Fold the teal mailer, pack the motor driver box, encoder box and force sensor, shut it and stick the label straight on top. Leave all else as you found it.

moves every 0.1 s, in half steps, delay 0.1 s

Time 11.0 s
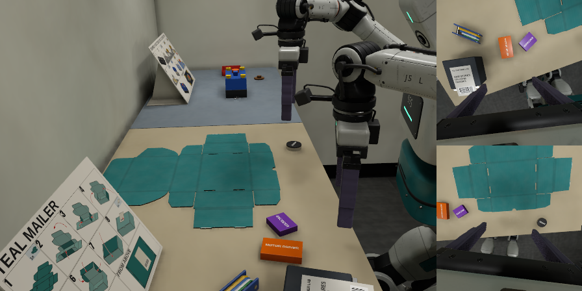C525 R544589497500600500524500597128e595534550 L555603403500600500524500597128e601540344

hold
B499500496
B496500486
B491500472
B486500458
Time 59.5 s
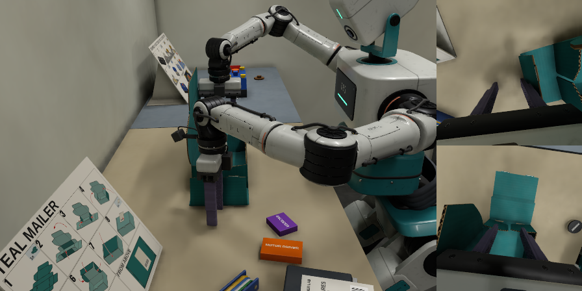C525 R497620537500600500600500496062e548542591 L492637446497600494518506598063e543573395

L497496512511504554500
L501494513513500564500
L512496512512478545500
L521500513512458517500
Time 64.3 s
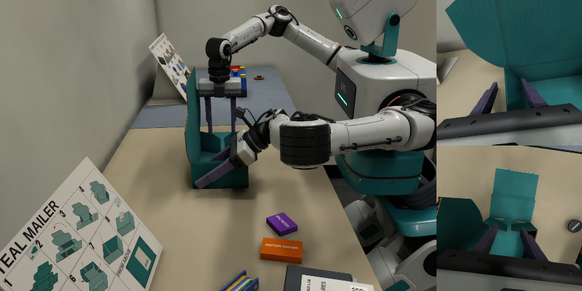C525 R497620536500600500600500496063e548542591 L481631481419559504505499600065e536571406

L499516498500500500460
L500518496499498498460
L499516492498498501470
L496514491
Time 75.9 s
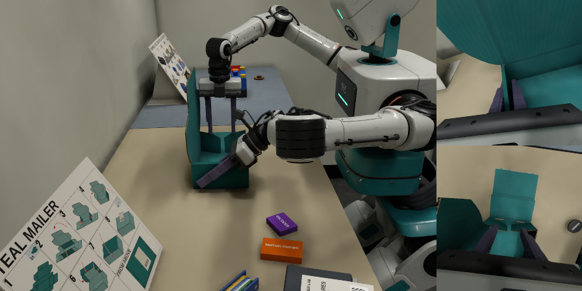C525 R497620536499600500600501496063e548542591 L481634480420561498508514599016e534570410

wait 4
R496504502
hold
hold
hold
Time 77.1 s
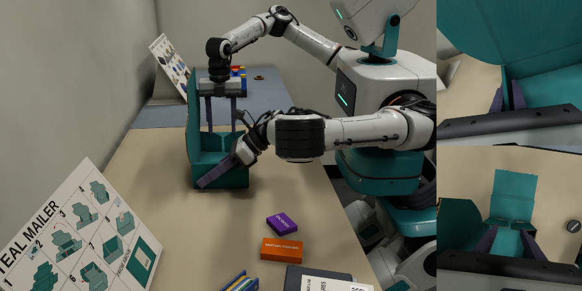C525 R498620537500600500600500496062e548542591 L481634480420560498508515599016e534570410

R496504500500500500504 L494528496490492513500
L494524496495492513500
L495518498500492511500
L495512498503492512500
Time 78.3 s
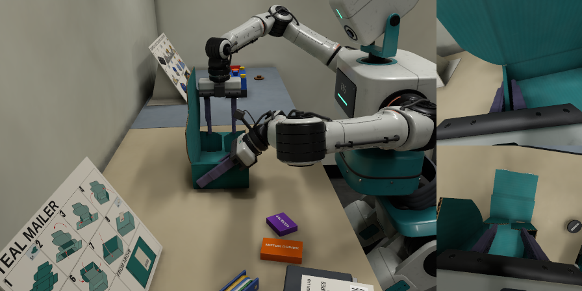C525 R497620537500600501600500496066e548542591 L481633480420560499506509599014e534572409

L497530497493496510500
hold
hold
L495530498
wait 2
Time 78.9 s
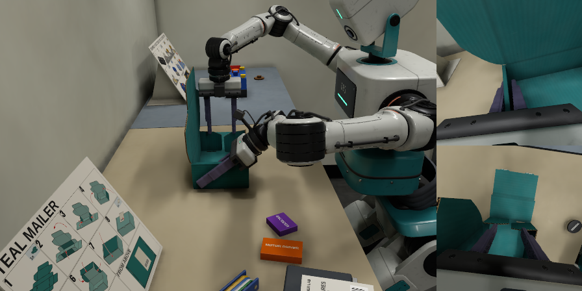C525 R497620537500600500600500496067e548542591 L481634480420560498505510599015e534572410

R498492501 L495526498496498511493
R500482509499494498500
R501478550497468499500
R502484593500442500500
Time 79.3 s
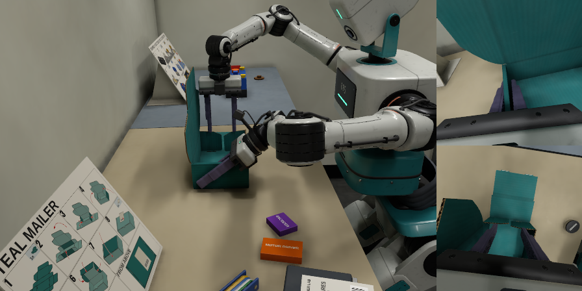C525 R498618537500600500600500498067e548542592 L481634480420560498505510599014e534572410

R503500608500430500500 L496524500
R501514600500424500500e533528569
R499526597502422499500e531530559
R499530590502422499500e527534551 L496522500490498511495
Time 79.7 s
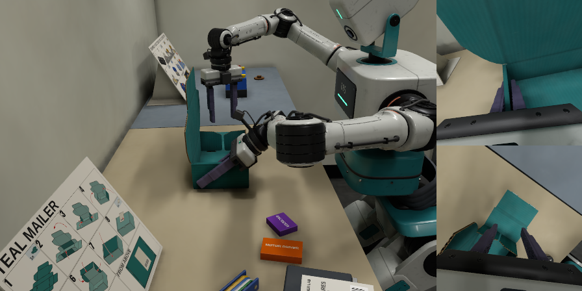C525 R499617558500600499589501546067e556547608 L481634480420560499505508600013e534572409

R497540582502422499500e525536546
R497546576502422499500e522536539
R496548574502422499500e519534533
R495548572502424499500
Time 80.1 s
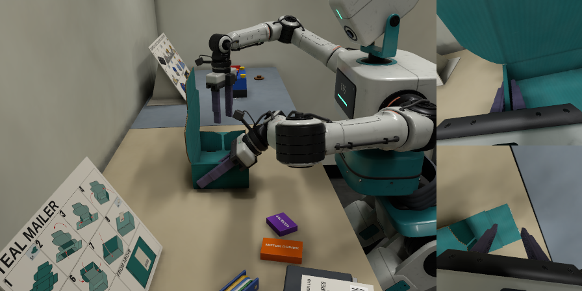C525 R499625577500600499548501588067e562554618 L481634480420560499505508600013e534572409

R496546565501430502500
R497540556501438502500
R497526537502460499500
R497512517502484499500
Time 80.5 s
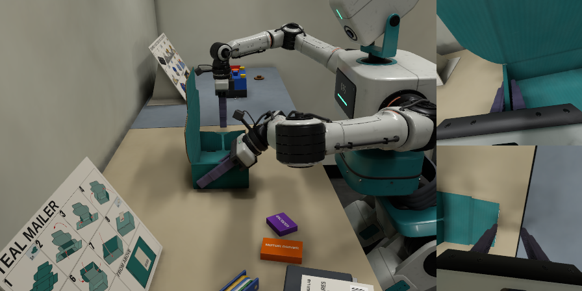C525 R499634591500600499497501600067e566562625 L481634481420560499505508600013e534572409

R497504503500496500500
hold
hold
hold
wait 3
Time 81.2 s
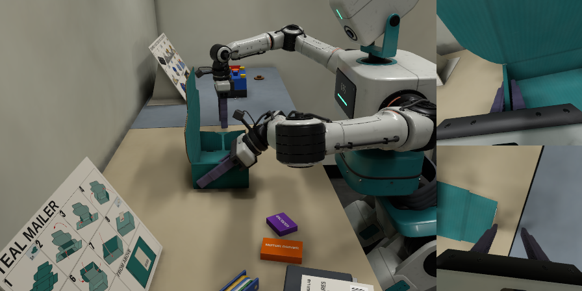C525 R498635593500600499490501599067e566563625 L481634481420560499505508600012e534572409

hold
R499512498507500501500
R500522496512500501500
R500518489509500500500
R498508486
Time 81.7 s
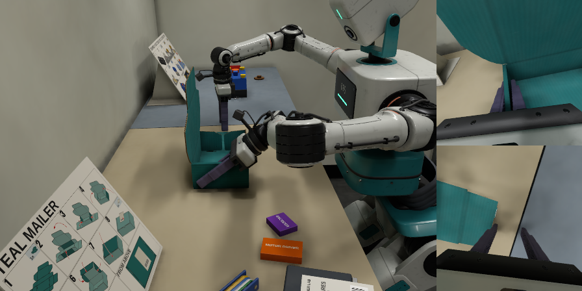C525 R499638592499600505490495599067e565562624 L481634481420560499505508600012e534572409

R497504484
R496504482499500503500
R496500482497498517500
R497498484493496534500e557504538
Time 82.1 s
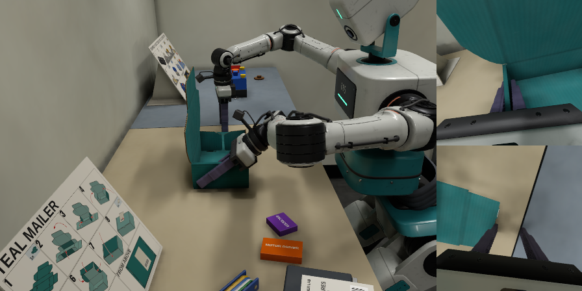C525 R499638591497600507490493599064e564562623 L481634481420560499505508600012e534572409

R497496484490496555500
R502492484490500566500
R510494483489522544500
R518498481486540513500 L495522498490496511500
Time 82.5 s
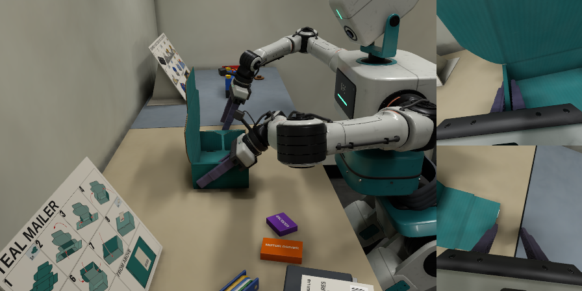C525 R499636591458591505496492600064e582567634 L481634481420560500506508599012e535572408

R512500484480528489500
R504500485474508477500
R501498487473496473500
R498496486472492471500 L495522498
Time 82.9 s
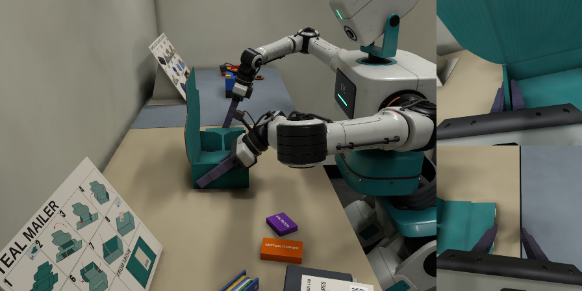C525 R501635590466594501514504599065e584568635 L481634481420560500506508599012e535572408

R494494472469482461500
R489490457465474452500
R491484441460478470500
R493482431461492496500e489506496
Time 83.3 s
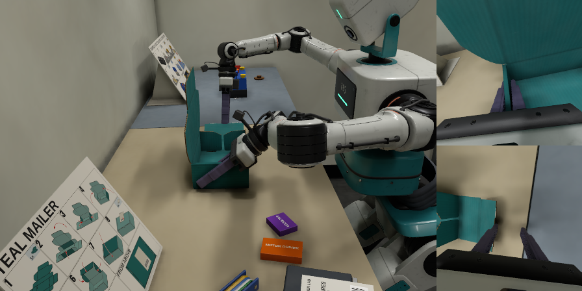C525 R500632585496597476505524597063e574566630 L481634480420560500505508600012e535572408

R498496431
R496504436
R495516454515500500500
R496524476531500497500
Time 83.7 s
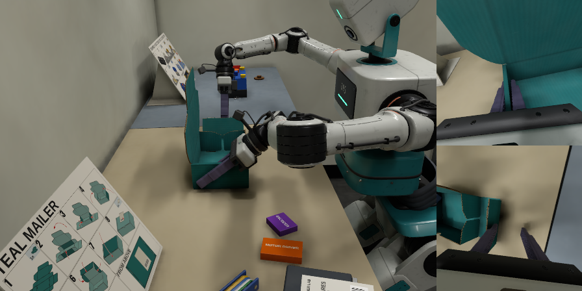C525 R500631571496593464504536593066e570566629 L481634480420560500505508600012e535572409

R498526495537498494500
R499528507536498493500
R497524519534500493500e466474463
R498522525531500497500
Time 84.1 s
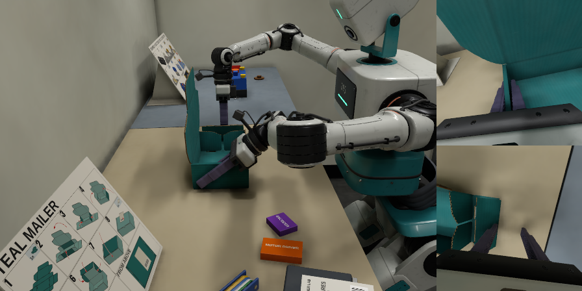C525 R499635570499599489503511599066e562561621 L481634480420560500505508600012e535572409

R499516518522500499500
hold
hold
hold
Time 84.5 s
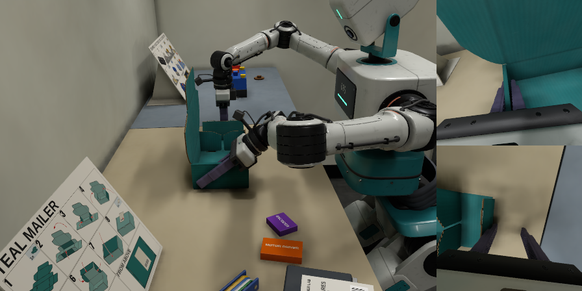C525 R500637573500600502504498600066e558558617 L481634480420560500505508600012e535572409

hold
R489506500504484500500
R482510499507472501500
R488510492506478499500
R493506485
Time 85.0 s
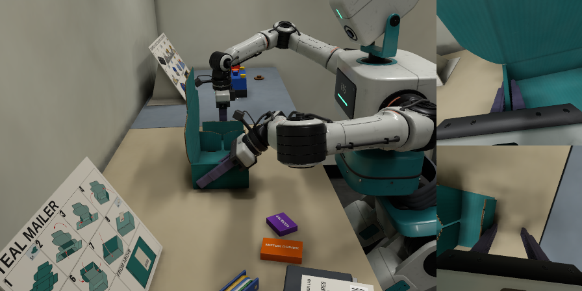C525 R498638573499600505493495600066e557558616 L481634480420560500506508600012e535572409

R496504482
R498504481499500503500
R496502482497500517500
R497498484492498536500
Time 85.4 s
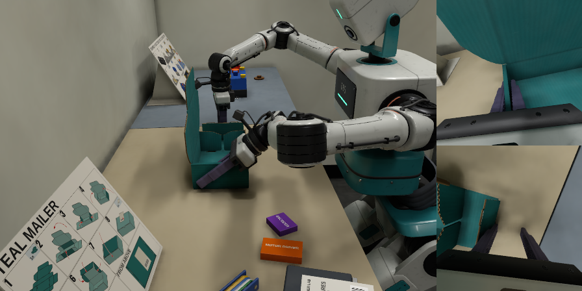C525 R497638572499600507489493599064e555558614 L481634480420560500506508600012e535572408

R497496484490496557500
R502492484489498564500
R512496482488522542500e546508534
R520500482486542513500
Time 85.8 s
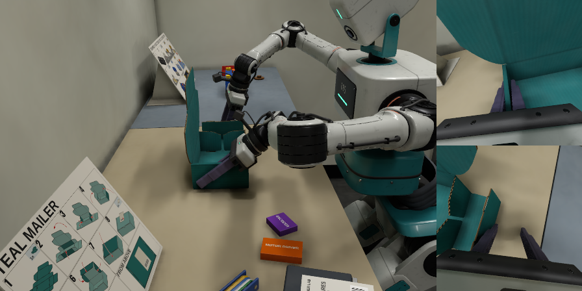C525 R497636572462592505492492599064e569560626 L481634480420560500506508600011e535572408

R514502483480530489500
R505502482474506477500
R501500482471496474500
R498496481471494476500
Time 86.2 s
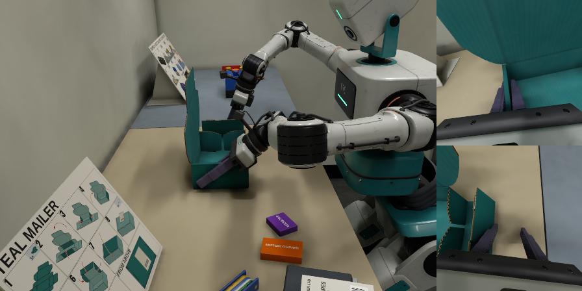C525 R500636571464593503514502599064e570560627 L481634480420560500506508599011e535572408

R497490473468490482500
R494484463464488488500
R494484448459488492500
R493486440457490497500
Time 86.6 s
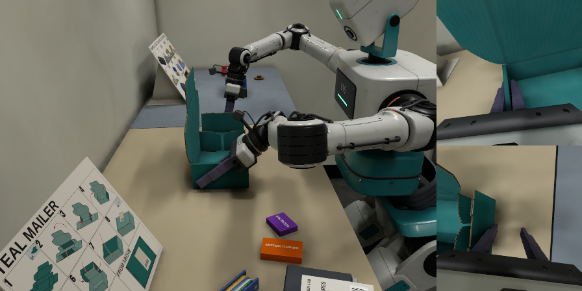C525 R499633568478595480509523597064e572563629 L481634480420560500506508599011e535572408

R494496457473494499500
hold
hold
R497502499498502501500
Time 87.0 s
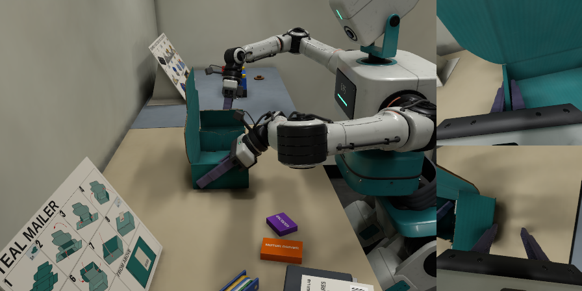C525 R499630560481590460504541591066e572567630 L481634480420560500506508599011e535572408

hold
R498502501
R497498499504500500500
R496482486525498497500e466456469
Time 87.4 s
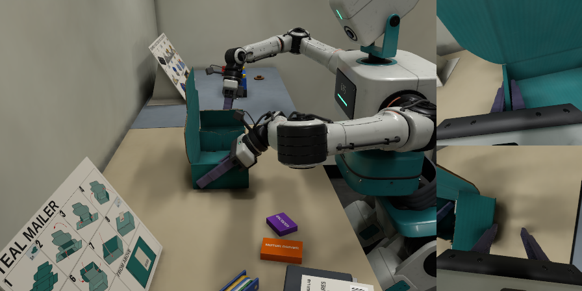C525 R499630560481589459505542591066e573567630 L481634480420560500506508599011e535572408

R495466474547496497500e436422435
R496458471558498498500
R496458477552500499500
R497456484528500498500
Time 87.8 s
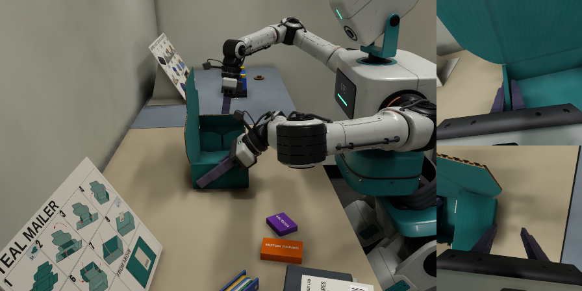C525 R498624555482598487503514599066e562554618 L481634481420560500506508599011e535572408

R498462490498500501500
R497488493462500499500
R498516490434498499500
R497530484425498499500e556590582
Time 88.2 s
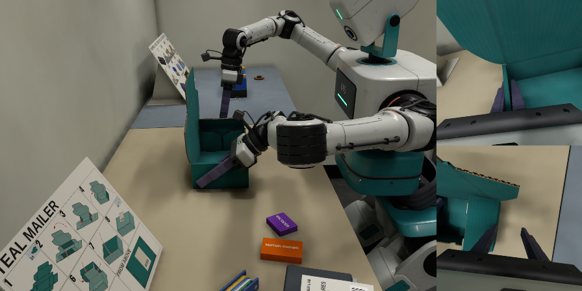C525 R498617552483598488503513599066e561551616 L481634481420560500506508599011e535572409

R497526475429498499500e548576558
R495514465455500498500e517544523
R495504459
R496500451
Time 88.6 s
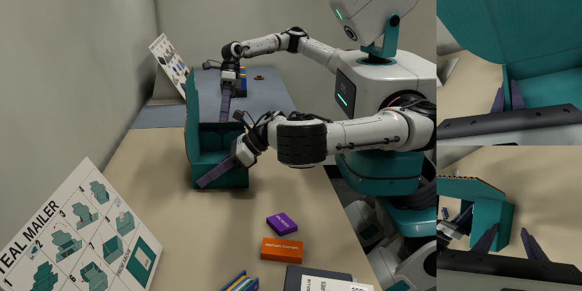C525 R498621547484581444503557582066e570566628 L481634481420560500506508599011e535572408

R497500453
R496502456
R492504458503502503500
R488512468526506510500
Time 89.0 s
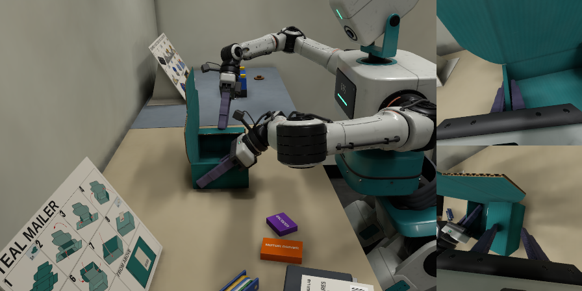C525 R497620537484581444503557582066e565564625 L481634481420560500506508599011e535572408

R482518484549508517500e461426437
R473522493562510525500
R465524496562512536500
R459526505554510546497
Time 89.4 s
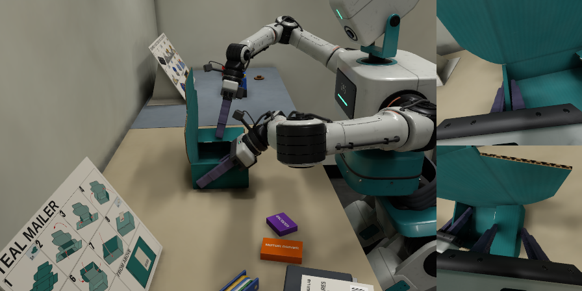C525 R494623533471592473502529596067e557551612 L481634481420560499505508600011e535572409

R454528514539506553497
R456528520523504556500
R465524520509500555500
R476520524501500546500
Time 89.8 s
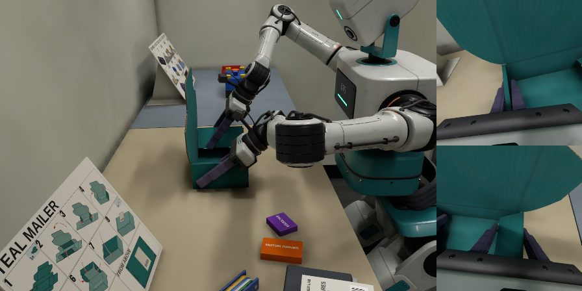C525 R486628534438578503503499600068e551542597 L481634481420560499505508600011e534572410

R484516529500504535500
R488506523503504521500
R489500514501504508500
hold
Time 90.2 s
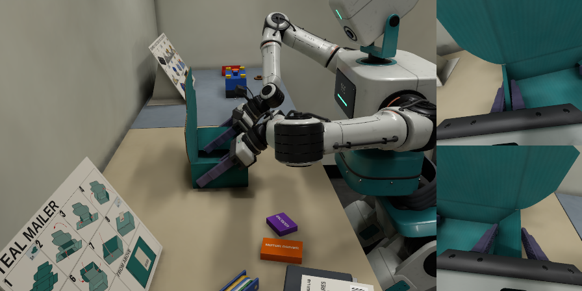C525 R484631537420560501501500600065e548549598 L481634481420560499505508600011e534572410

hold
R490504513503502501460
R488508516503500501460e501516517
R485514520500500500460e503524525
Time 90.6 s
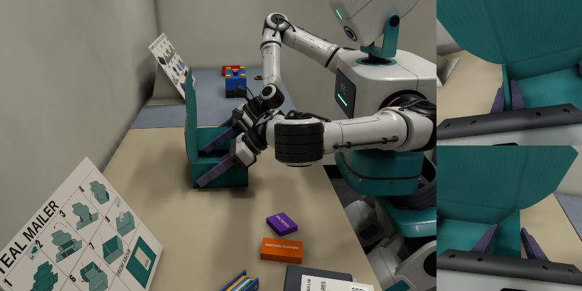C525 R483631537419559501501500600065e548549598 L481634481420561499505508600011e534572410

R484518523e501530526
R484514523502502504460
R487512521501502506473
R487510510 L497522493492500512500
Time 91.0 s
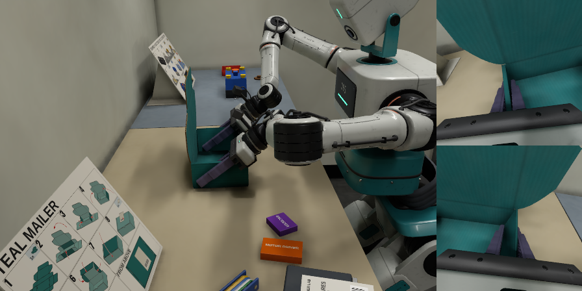C525 R482633539421561501501499600023e548552601 L481634482420561498504509600011e534572411

R488512503
R490516502503502507500
R490522502506502508500
R490528502508502507497
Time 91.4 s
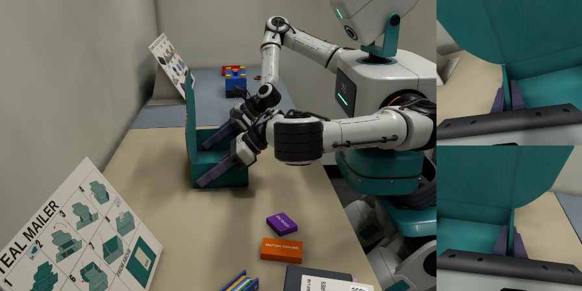C525 R482633540420560499499500600011e549552603 L481634481420560498504509600011e534572411

R490534502508504507497
R490536502510504508497
R490536502514502507504
R490534502517502508500
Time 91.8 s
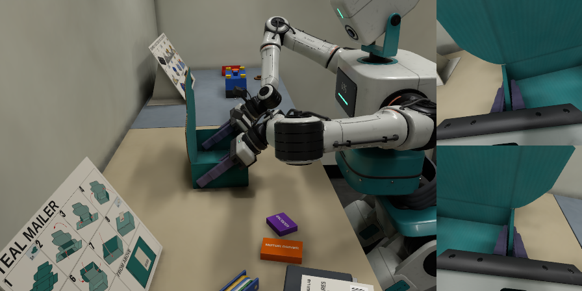C525 R482633541419559501499497600011e548553602 L481634481420560498504509600011e534572411

R490534502519504507500
R490534502
hold
hold
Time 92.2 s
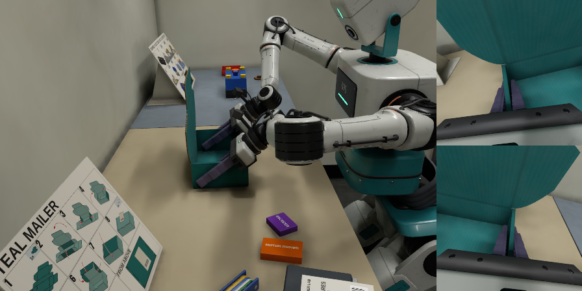C525 R482633541419559503498493600012e548552601 L481634481420560497504509600011e534572411

R487528501510504507510
R485522500505504506506
R486518502503504507500
R486512502501502508500
R486510502
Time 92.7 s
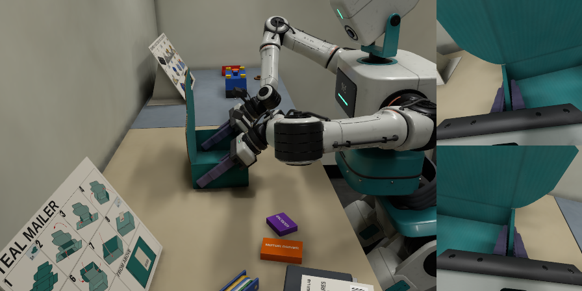C525 R481633540419559501498495600011e548552601 L481634481420560497503509600011e534572411

R485512507
R486516508
R487522510
R489526509504506505500
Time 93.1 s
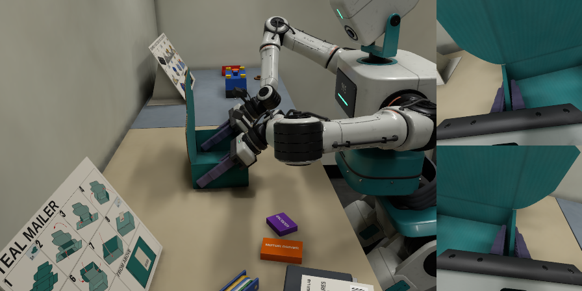C525 R481633539419558500496495600019e548552602 L481634481420560497503509600011e534572411

R489530509
R488530512506506504500
R489528514509506505500
R487528515511508506500 L497524497
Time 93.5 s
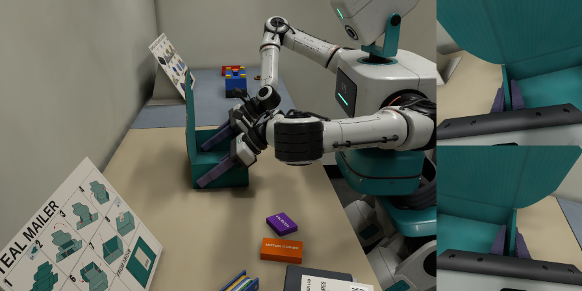C525 R481633539419559500495494600019e548553601 L481634481420560497503509600011e533572411

R488528516512508508500
R488526516512508508500
R488526518512508508500
R487526519514508507497
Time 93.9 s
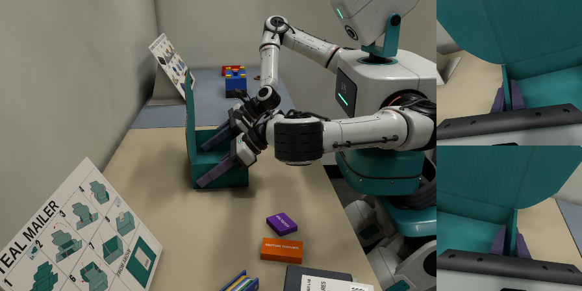C525 R481633539419559501494490599020e547552600 L481634481420560497503509600011e533572411

R487526521515508509500
hold
hold
hold
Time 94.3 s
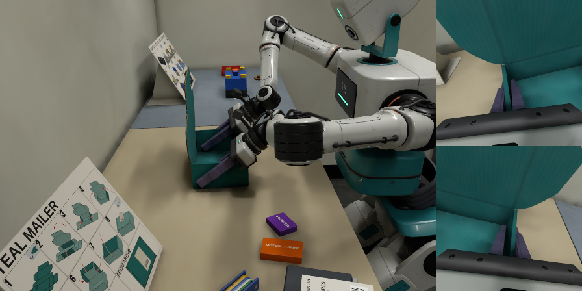C525 R481633540420559503495488599019e547551599 L481634481420560497503509600011e533572411

R488526518510508508500
hold
hold
R488526518510508508490
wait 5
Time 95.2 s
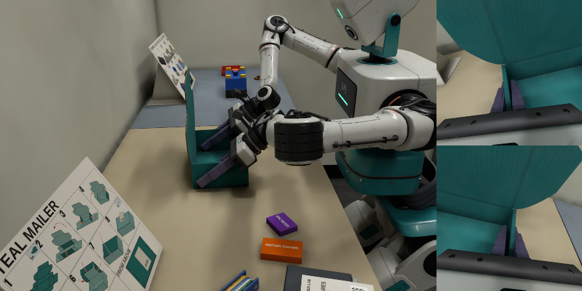C525 R481633541420559504496488599015e547551599 L481634481420560497503509600011e534572411

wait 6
R487518510509504509507 L497514497499500512513
R485508507504504509500 L496506500505496511500
R482500504500504509500 L496498500507494510500
R484492503500504509500 L495492502509494509500
R488492503501504506508 L497492503
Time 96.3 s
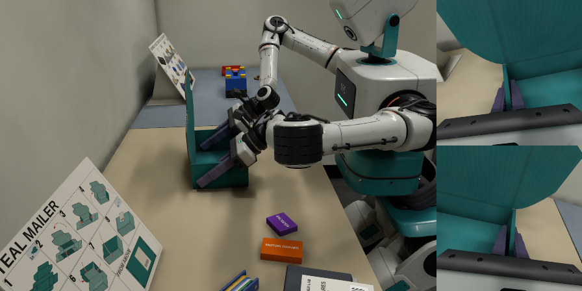C525 R480633540419559502496490599014e547552600 L481633481420560497499505600019e534573410

R495498504
R498508505 L499500503500500504500
R499514503 L498502501
R498520505505502502500
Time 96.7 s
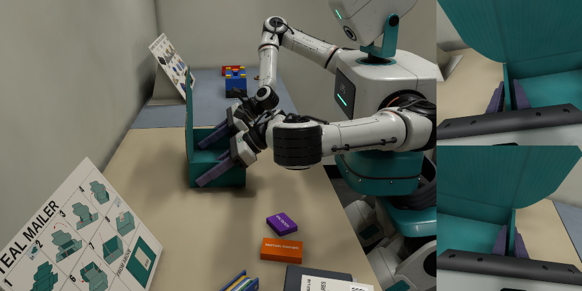C525 R478632540418557503497491600014e547552600 L480632481419558497498502600024e534574410

R498524505
R501528506506502504500
R501530506
R501530506
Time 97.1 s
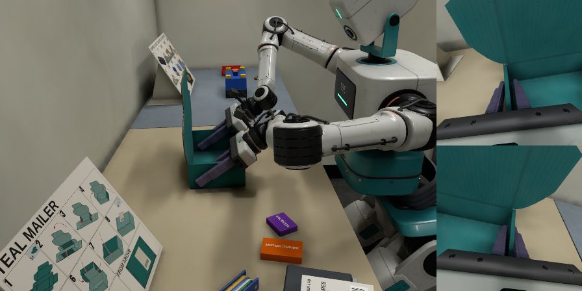C525 R478633540419559503496490599015e547552600 L480632481418558497498502600024e534574410

hold
hold
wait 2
R502516504499502507510
R503506501492502506500
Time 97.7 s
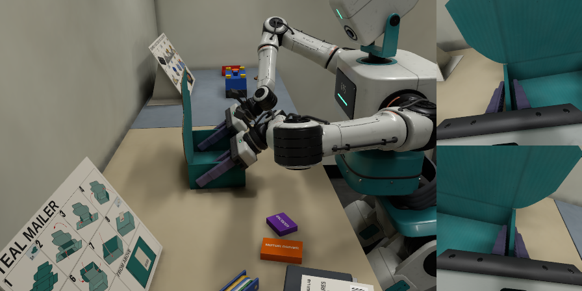C525 R478633540419559503497490599015e547552600 L480632481418558497498502600024e534574410

R501494497489500505500
R502484495487498506500
R498484496
R497494499498500505500
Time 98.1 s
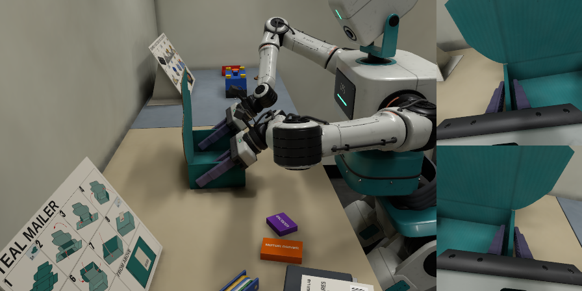C525 R479631540419559498497499600025e549553603 L480632481418558497498502600024e534574410

hold
hold
hold
hold
R500500500
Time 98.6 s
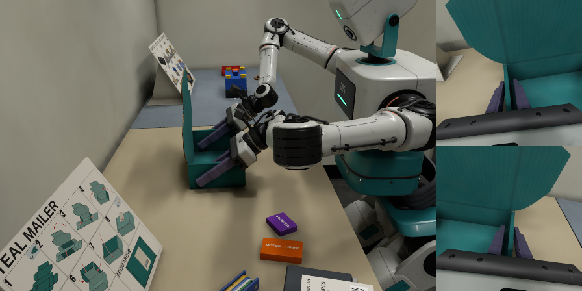C525 R478631540418558498497499600025e549553604 L480632481418558497498502600024e534574410

hold
R503500501
hold
R498500501
Re501494497
Le500494500
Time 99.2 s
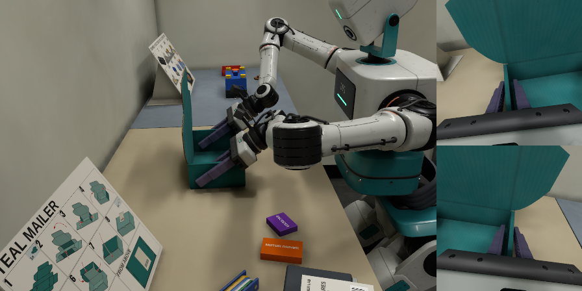C525 R479631540418557498497499600025e549553604 L480632481418558497498502600024e534574410

hold
hold
R502494499e500492500 L500496500e499496503
R500484500e500482500 L500484500e499484503
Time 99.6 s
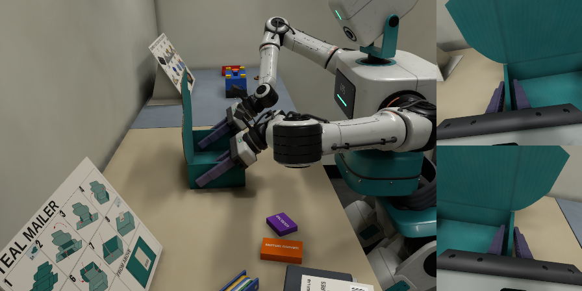C525 R478631540418557498497499600025e549553603 L480632481418558497498502600024e534573410

R500472500e500470500 L500470500e498472501
R500460500e501462502 L500460500e500464500
R500452500e503456503 L500452500e502456499
R500456500e503458501 L500454500e500458500
